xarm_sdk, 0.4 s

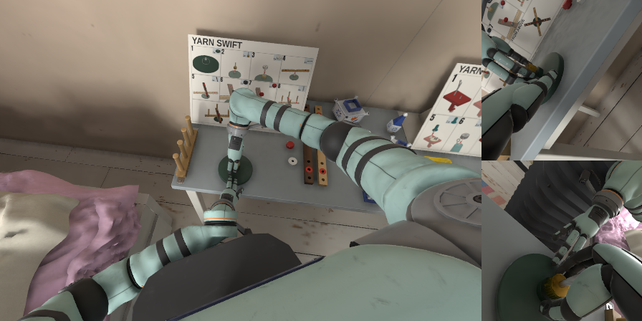R 433 -138 43, 1 1 -100, -82 57 0, 37, tips 13 14 104, 18 64 106, 4 64 105. L 323 -70 1, 10 11 -99, -86 50 -3, 25, tips 46 -87 63, 22 -121 81, 4 -129 86. Base. Camera 111 -16 671, 45 -20 -87, -33 -94 4
right.set_servo_cartesian([433.1, -138.0, 42.9, -179.9, 0.5, -125.1])
right.set_gripper_position(392)
right.move_thumb(13.1, 14.4, 104.2)
right.move_index(17.8, 64.0, 105.6)
right.move_middle(3.9, 64.3, 105.2)
left.set_servo_cartesian([323.1, -69.9, 0.7, -178.3, 8.2, -120.1])
left.set_gripper_position(261)
left.move_thumb(46.1, -87.5, 62.7)
left.move_index(22.3, -120.7, 81.3)
left.move_middle(3.7, -128.9, 85.5)
base.move(0.0, 0.0, 0.0)

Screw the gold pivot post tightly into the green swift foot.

right.set_servo_cartesian([435.5, -138.0, 43.8, -179.8, -0.2, -81.4])
right.set_gripper_position(310)
right.move_thumb(13.1, 21.4, 103.2)
right.move_index(17.8, 59.0, 104.6)
right.move_middle(3.9, 62.3, 104.2)
left.set_servo_cartesian([322.7, -69.2, -3.0, -180.0, 8.2, -120.5])
left.set_gripper_position(232)
left.move_index(22.3, -120.0, 81.0)
left.move_middle(5.9, -123.1, 91.4)
base.move(0.1, 0.2, 0.0)
